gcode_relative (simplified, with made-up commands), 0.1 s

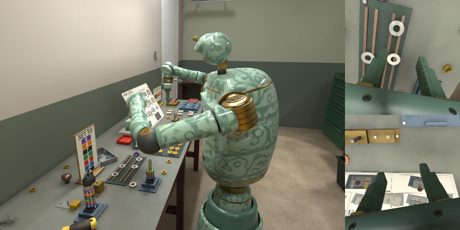R 327 -529 199, 0 0 -100, 3 100 0, 50. L 459 -30 105, -2 0 -100, -97 26 2, 44. Base. Camera 319 942 558, -2 -95 -30, -100 2 0

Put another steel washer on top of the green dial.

T2 G91 G1 X1.7 Y-4.7 Z-13.9
